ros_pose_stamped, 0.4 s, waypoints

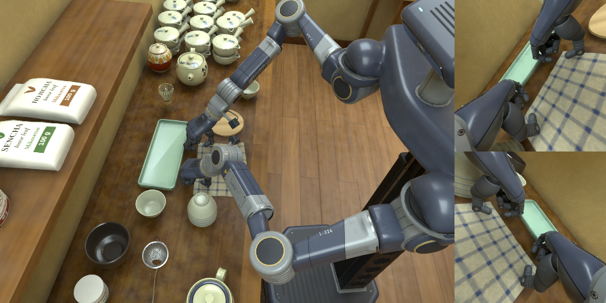R 518 -268 5, 0 5 -100, 95 33 2, 16, tips 17 25 106, 17 68 108, 7 43 74, -10 40 66, -21 39 59. L 532 -129 5, 0 5 -100, -84 55 3, 15, tips 18 -26 107, 17 -68 108, 7 -44 74, -10 -41 66, -21 -39 59. Base. Camera 509 486 952, -7 -61 -79, -100 8 3
right_pose: {position: {x: 0.5184, y: -0.2683, z: 0.0047}, orientation: {x: -0.580, y: -0.814, z: -0.021, w: 0.013}}
right_gripper: {position: 0.0156}
right_thumb: {thumb_x: 0.0172, thumb_y: 0.0254, thumb_z: 0.1062}
right_index: {index_x: 0.0173, index_y: 0.0684, index_z: 0.1081}
right_middle: {middle_x: 0.0066, middle_y: 0.0435, middle_z: 0.0739}
right_ring: {ring_x: -0.0098, ring_y: 0.0405, ring_z: 0.0659}
right_little: {little_x: -0.0214, little_y: 0.0387, little_z: 0.0593}
left_pose: {position: {x: 0.5324, y: -0.1285, z: 0.0051}, orientation: {x: -0.476, y: 0.879, z: 0.023, w: 0.012}}
left_gripper: {position: 0.0151}
left_thumb: {thumb_x: 0.0175, thumb_y: -0.0258, thumb_z: 0.1065}
left_index: {index_x: 0.0174, index_y: -0.0683, index_z: 0.1076}
left_middle: {middle_x: 0.0066, middle_y: -0.0437, middle_z: 0.0744}
left_ring: {ring_x: -0.0101, ring_y: -0.0406, ring_z: 0.0657}
left_little: {little_x: -0.0209, little_y: -0.0395, little_z: 0.0594}
base: {forward: 0.0000, left: 0.0000, turn_left: 0.000}

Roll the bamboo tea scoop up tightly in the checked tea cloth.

right_pose: {position: {x: 0.5185, y: -0.2677, z: -0.0073}, orientation: {x: -0.580, y: -0.814, z: -0.021, w: 0.011}}
right_gripper: {position: 0.0158}
right_thumb: {thumb_x: 0.0171, thumb_y: 0.0256, thumb_z: 0.1062}
right_index: {index_x: 0.0174, index_y: 0.0685, index_z: 0.1081}
right_middle: {middle_x: 0.0066, middle_y: 0.0435, middle_z: 0.0740}
right_ring: {ring_x: -0.0099, ring_y: 0.0406, ring_z: 0.0660}
right_little: {little_x: -0.0206, little_y: 0.0391, little_z: 0.0586}
left_pose: {position: {x: 0.5321, y: -0.1283, z: -0.0066}, orientation: {x: -0.476, y: 0.879, z: 0.021, w: 0.015}}
left_gripper: {position: 0.0152}
left_thumb: {thumb_x: 0.0174, thumb_y: -0.0257, thumb_z: 0.1065}
left_middle: {middle_x: 0.0066, middle_y: -0.0437, middle_z: 0.0746}
left_little: {little_x: -0.0206, little_y: -0.0395, little_z: 0.0595}
base: {forward: -0.0001, left: 0.0001, turn_left: 0.000}
